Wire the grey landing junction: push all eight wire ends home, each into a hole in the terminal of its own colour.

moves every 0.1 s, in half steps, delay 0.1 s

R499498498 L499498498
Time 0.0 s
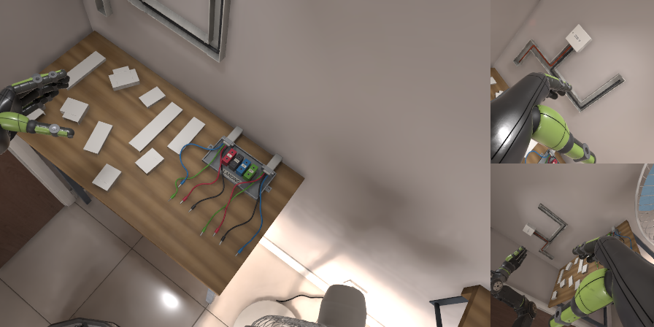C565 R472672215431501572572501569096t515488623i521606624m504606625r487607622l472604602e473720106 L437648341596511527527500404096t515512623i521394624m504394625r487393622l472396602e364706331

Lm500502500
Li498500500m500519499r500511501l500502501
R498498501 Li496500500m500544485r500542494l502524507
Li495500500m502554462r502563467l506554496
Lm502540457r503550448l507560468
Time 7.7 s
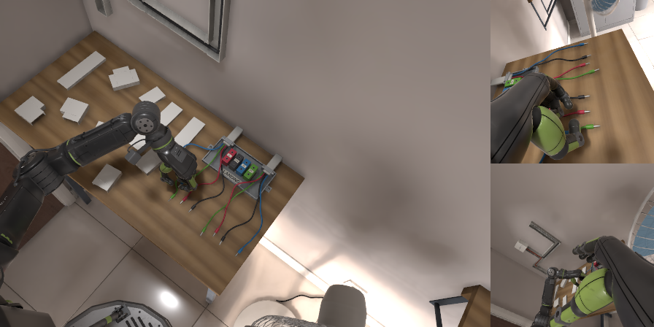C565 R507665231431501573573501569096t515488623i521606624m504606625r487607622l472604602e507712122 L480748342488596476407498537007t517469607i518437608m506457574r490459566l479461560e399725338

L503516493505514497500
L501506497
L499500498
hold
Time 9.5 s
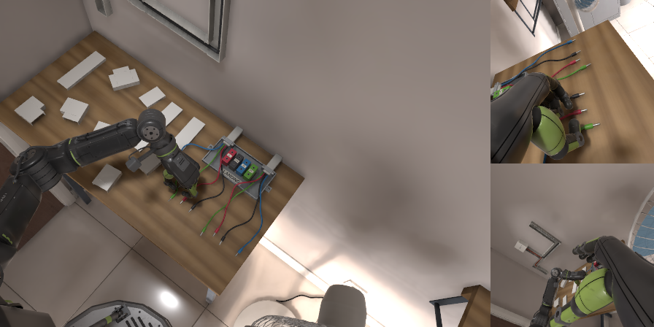C565 R507665231431501573573501569096t515488623i521606624m504606625r487607622l472604602e507712122 L481753340489598482412498547007t517469607i518437608m506457574r490459566l479461560e397721340

L497498499500500500500e489464516
Le494478509
hold
hold
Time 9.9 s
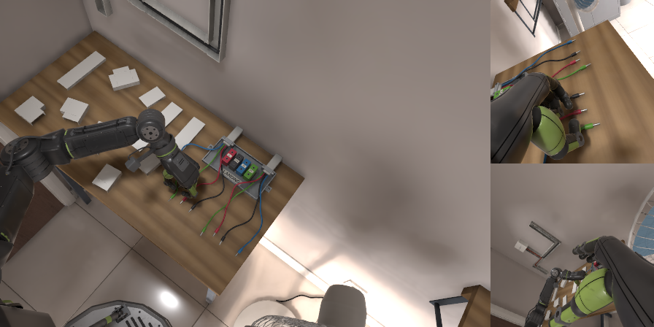C565 R507665231431501572573501569096t515488623i521606624m504606625r487607622l472604602e507712122 L481753341489598482412498547007t517469607i518437608m506457574r490459566l479461560e395715343

hold
L501500497
L505504497
L505506497
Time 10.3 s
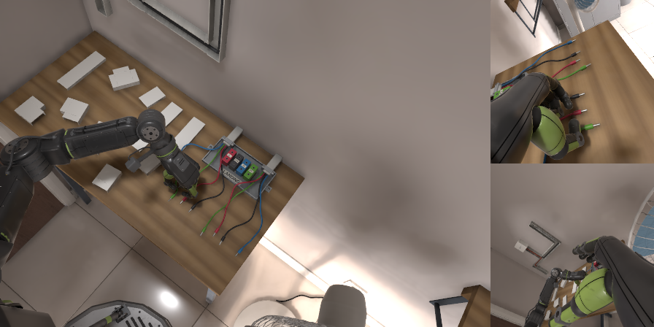C565 R507665231431501572573501569096t515488623i521606624m504606625r487607622l472604602e507712122 L481753340489598482412498547007t517469607i518437608m506457574r490459566l479461560e395715343

L505506497
L505506497
L507506496
L505508497
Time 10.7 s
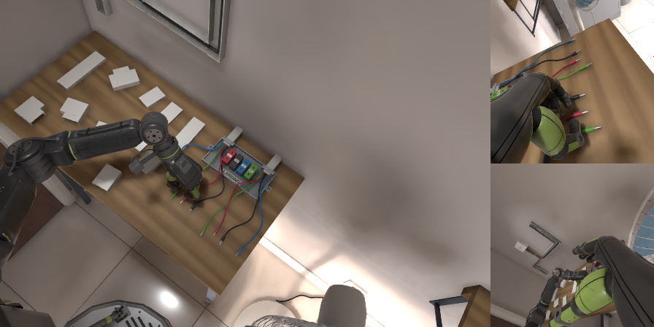C565 R507665231431501572573501569096t515488623i521606624m504606625r487607622l472604602e507712122 L483755340489598482412498547007t517469607i518437608m506457574r490459566l479461560e396716343

L505508497
L503508498
L502508496500498500500
L502508496
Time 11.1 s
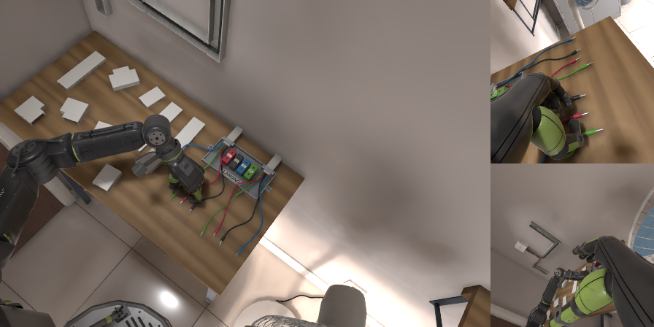C565 R507665231431501573573501569096t515488623i521606624m504606625r487607622l472604602e507712122 L484757339489598482411498546007t517469607i518437608m506457574r490459566l479461560e398717343

L501508497
L498508501
L498508501
L499506498
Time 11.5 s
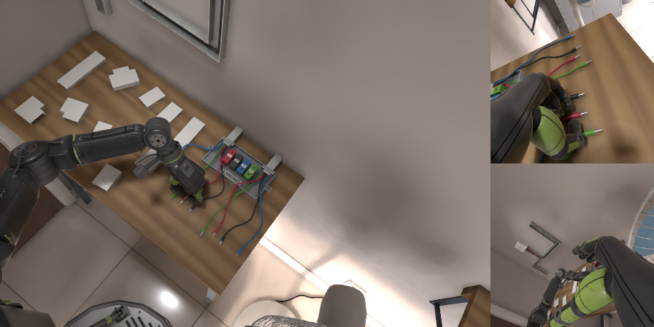C565 R507665231431501572573501569096t515488623i521606624m504606625r487607622l472604602e507712122 L485760339489598482411498546007t517469607i518437608m506457574r490459566l479461560e398718342

L499504498
L499504498
L497504499
L497504499
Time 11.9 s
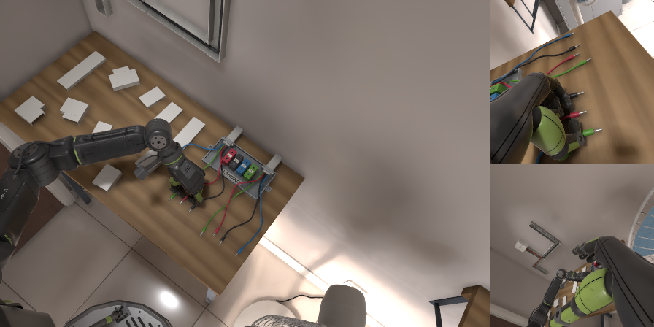C565 R507665231431501572573501569096t515488623i521606624m504606625r487607622l472604602e507712122 L485761339489598482411498546007t517469607i518437608m506457574r490459566l479461560e398718342

L498502501
L499504498
L499504498
L497504499
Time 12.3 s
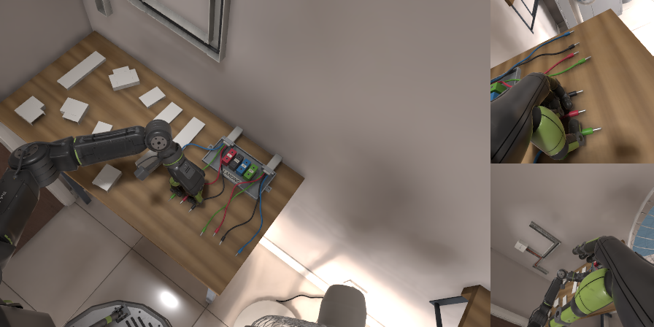C565 R507665231431501572573501569096t515488623i521606624m504606625r487607622l472604602e507712122 L485762339489598482411498546007t517469607i518437608m506457574r490459566l479461560e398719342

L497504499
hold
L497498499
hold
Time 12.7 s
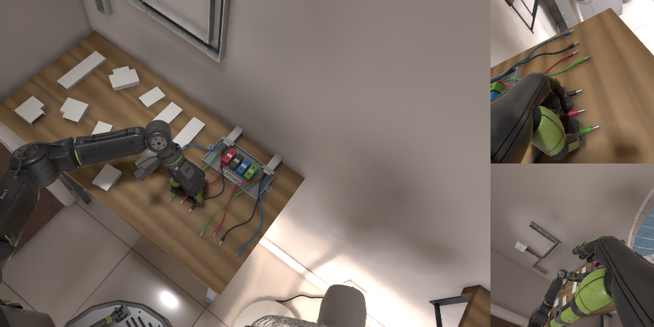C565 R507665231431501572573501569096t515488623i521606624m504606625r487607622l472604602e507712122 L485762339489598482411498546007t517469606i518437608m506457574r490459566l479461560e398719342

hold
Li499500500
hold
Lt501500500
